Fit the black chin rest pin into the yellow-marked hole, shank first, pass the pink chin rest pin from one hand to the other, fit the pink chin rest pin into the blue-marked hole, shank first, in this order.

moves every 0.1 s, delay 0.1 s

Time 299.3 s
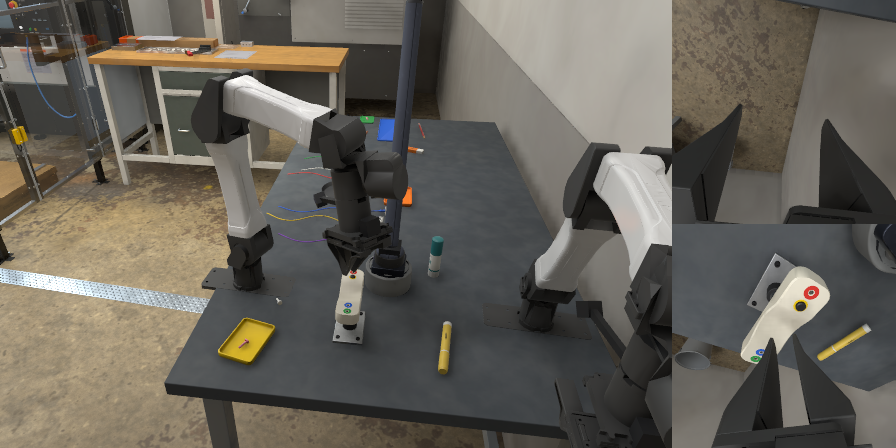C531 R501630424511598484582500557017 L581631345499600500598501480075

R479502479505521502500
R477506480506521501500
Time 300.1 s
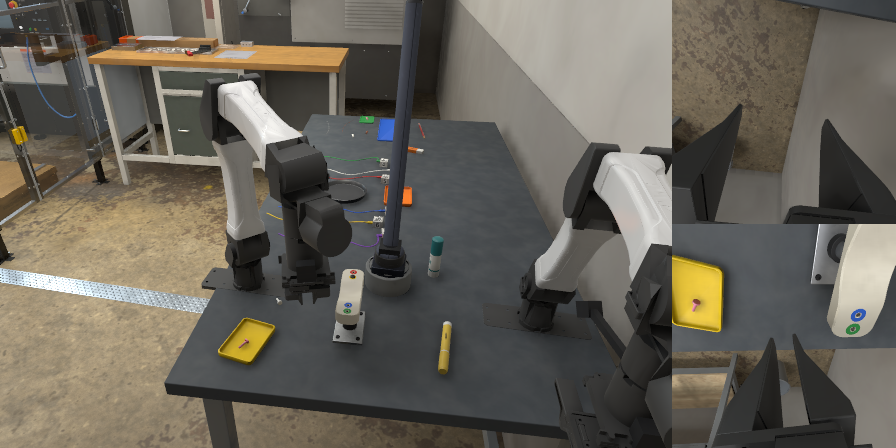C531 R483636409502600494600499507017 L581631345499600500598501480075

R473517491505520499500
R473518492505520499500
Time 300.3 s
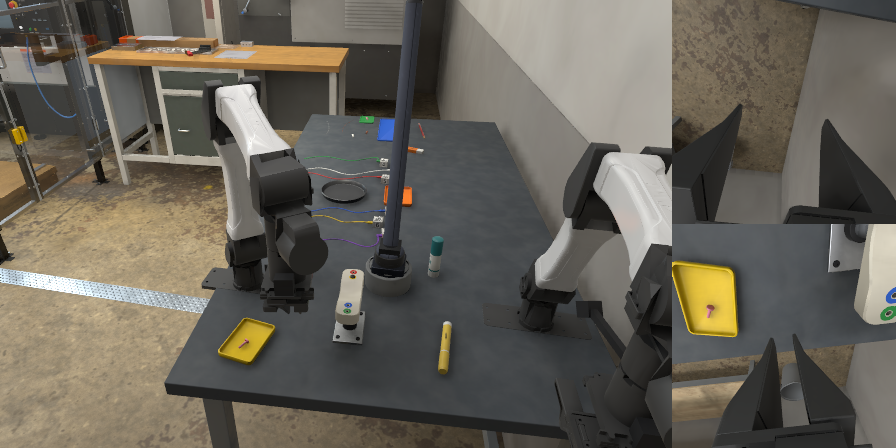C531 R479638407501600496600499497017 L581631345499600500598501480075

R473518493505521499500
R472517495505521499500
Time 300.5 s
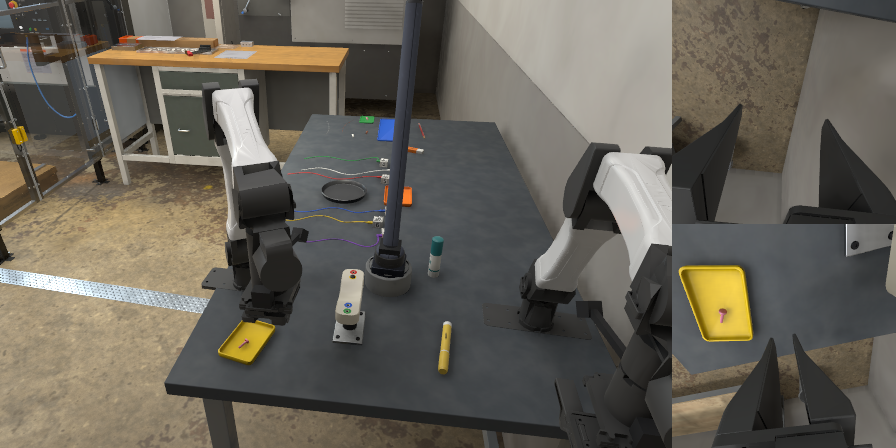C531 R473642406501600500598499481017 L581631345499600500598501480075

R472516497505521498500
R472516499505521498500
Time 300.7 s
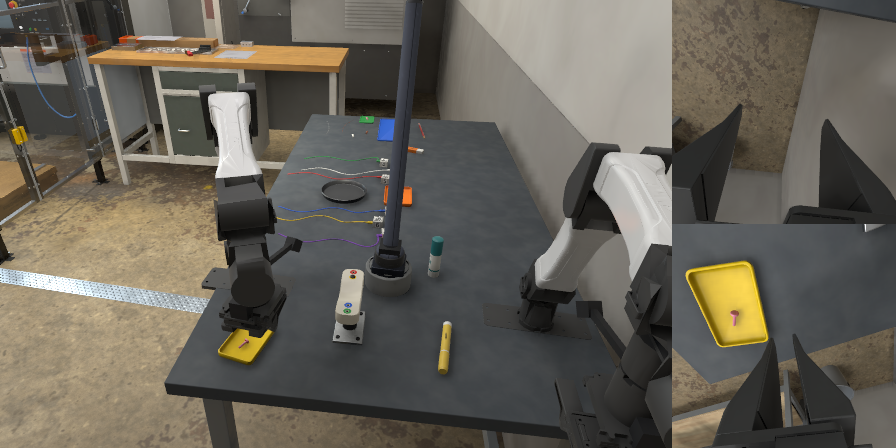C531 R468645405502600503595499468017 L581631345499600500598501480075

R474515501505520498500
R477513502504517498500
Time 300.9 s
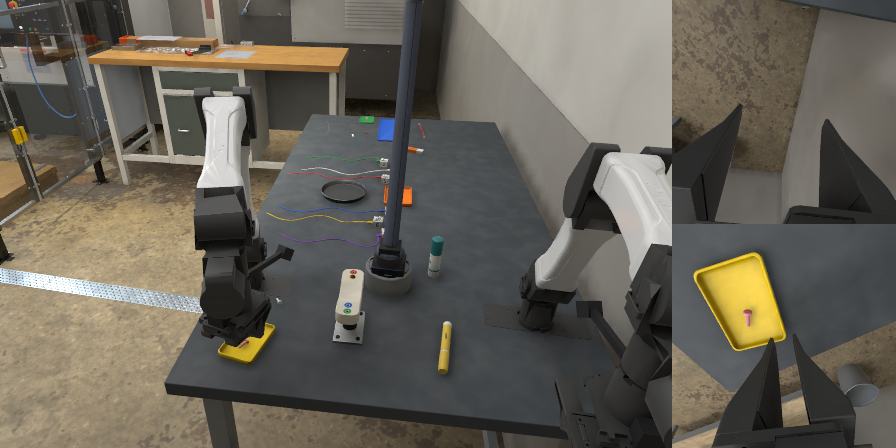C531 R462648405504600506589499455017 L581631345499600500598501480075

R481510503503514498500
R488506502502509499500
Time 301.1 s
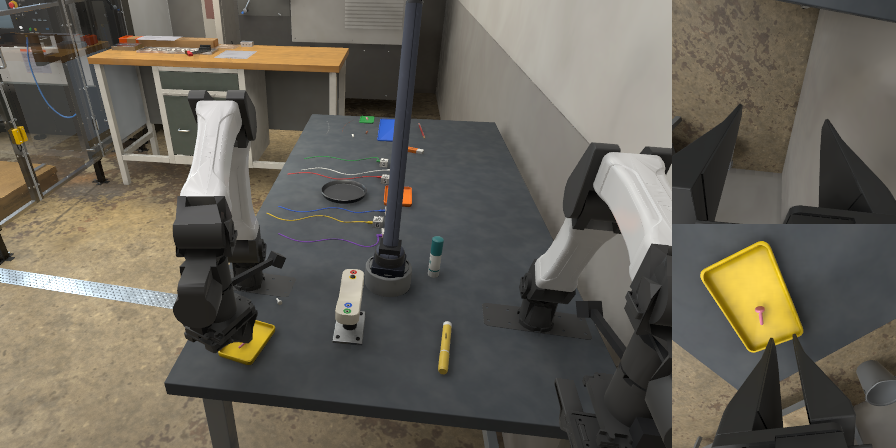C531 R459650405505600508585500448017 L581631345499600500598501480075

hold
hold
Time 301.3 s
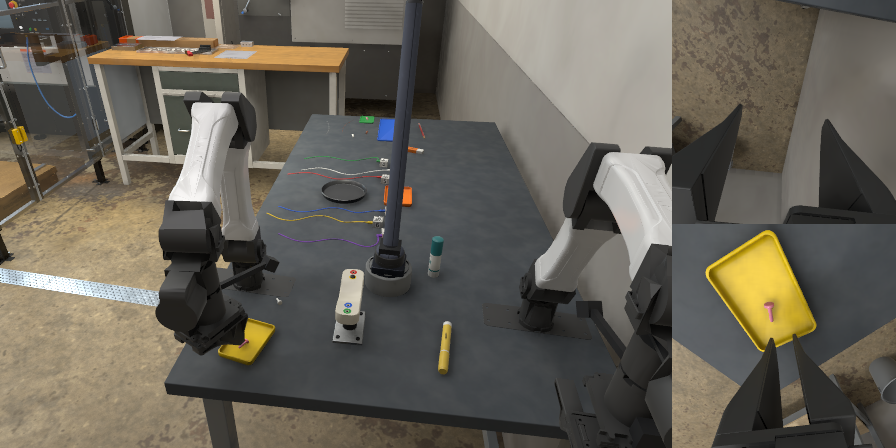C531 R456651405506599509582500442017 L581631345499600500598501480075

hold
R501507507499504499497
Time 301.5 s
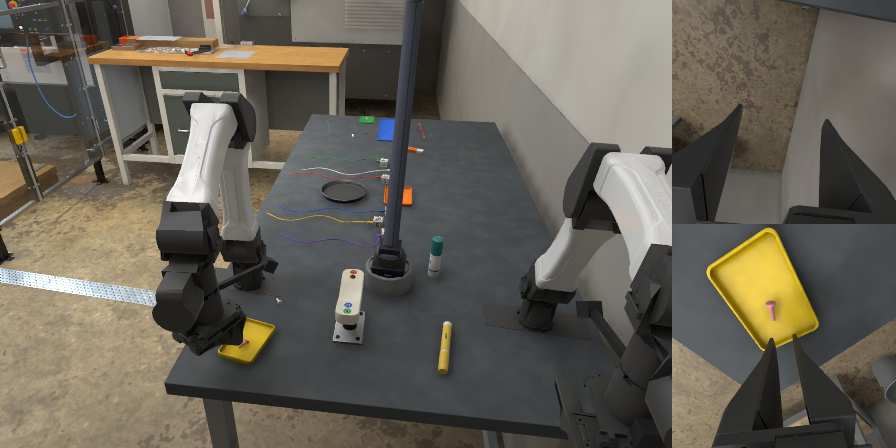C531 R456651406506599509581500442017 L581631345499600500598501480075

R502513513499508499500
R502516512500508499500
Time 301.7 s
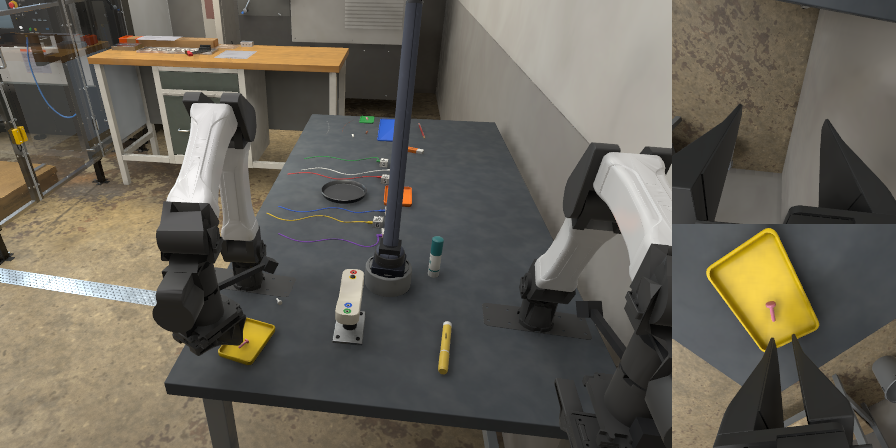C531 R456652407507599508580500440014 L581631345499600500598501480075

R501516508
R501514504500503500500
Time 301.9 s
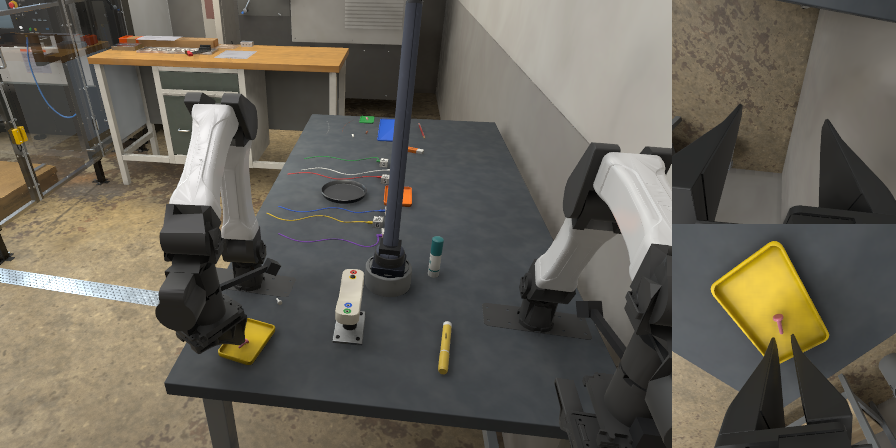C531 R456655409508599508577500436014 L581631345499600500598501480075

R501512502
R501508500
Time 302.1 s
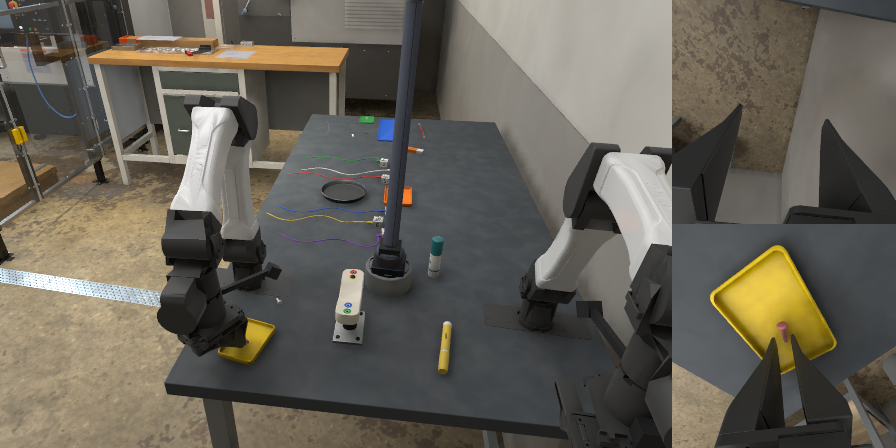C531 R456658410507599508576500435014 L581631345499600500598501480075

hold
R500503500
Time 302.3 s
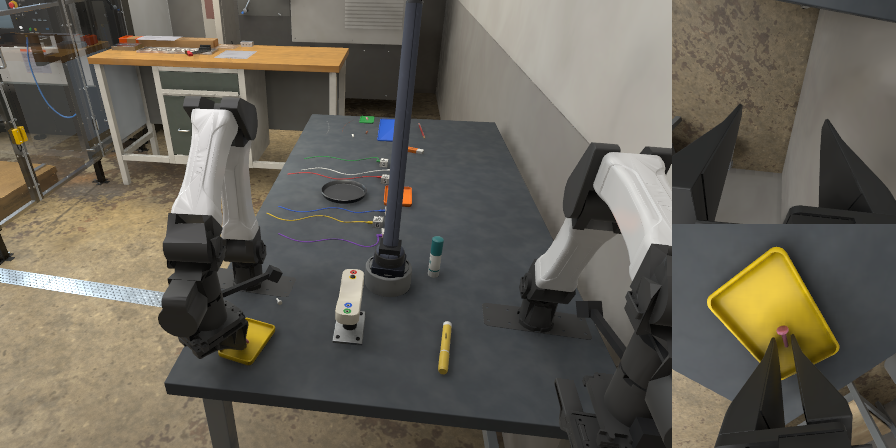C531 R456659410508599508576500435014 L581631345499600500598501480075

R500503500
hold
R500500500
R500498500
R501498499
R502498498
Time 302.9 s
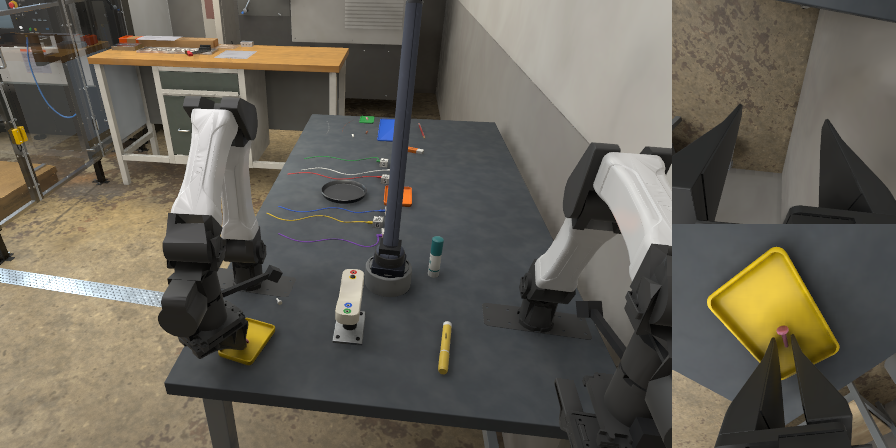C531 R456658410508599508576500435014 L581631345499600500598501480075

hold
hold
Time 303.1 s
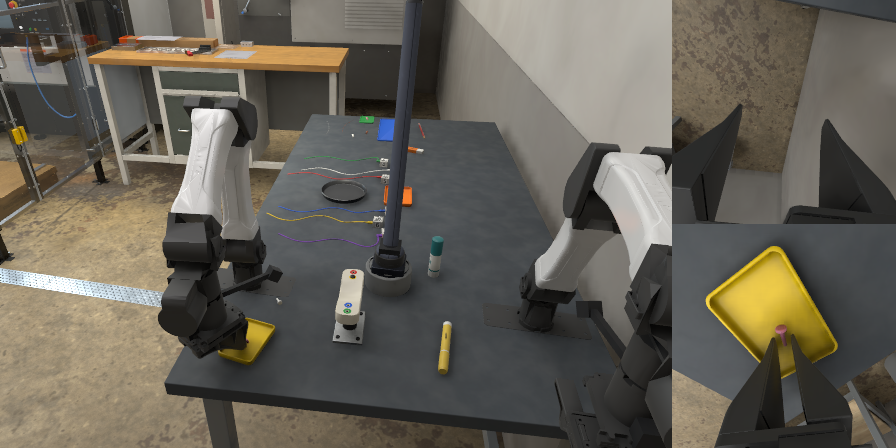C531 R457658410508599508576500435014 L581631345499600500598501480075

hold
R501500500500500500486
hold
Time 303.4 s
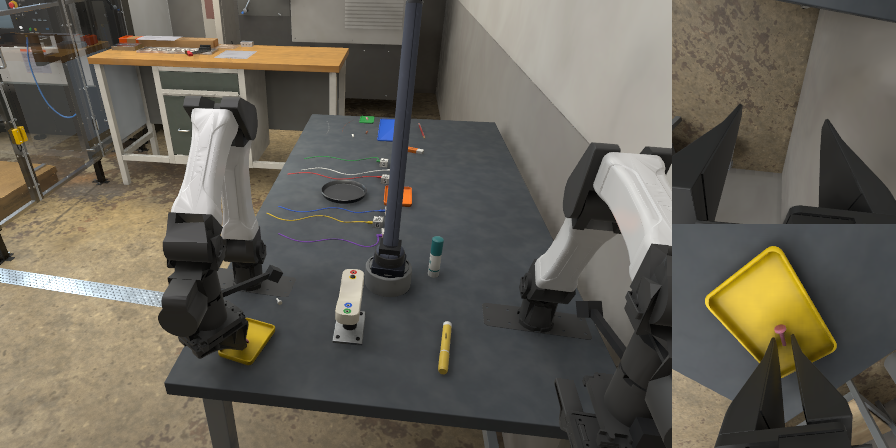C531 R457658410508599508576499435012 L581631345499600500598501480075

hold
hold
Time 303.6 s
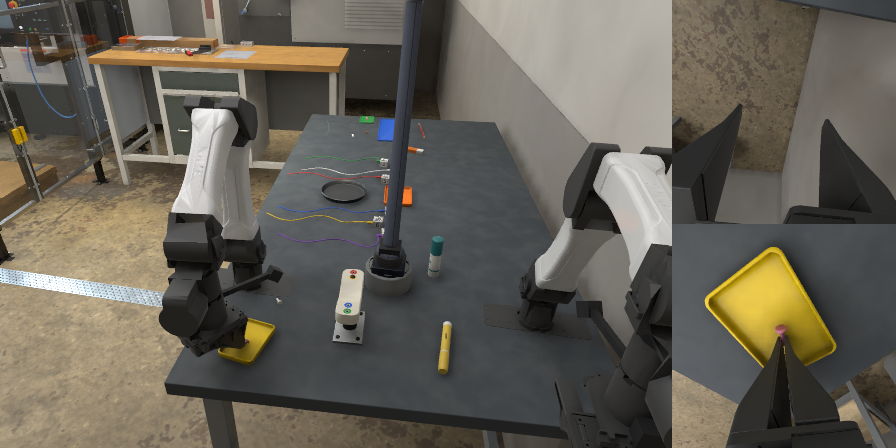C531 R457658410507599508576499435003 L581631345499600500598501480075

R500500500
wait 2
L489499502497504500496
R500498500 L476499504494509499491
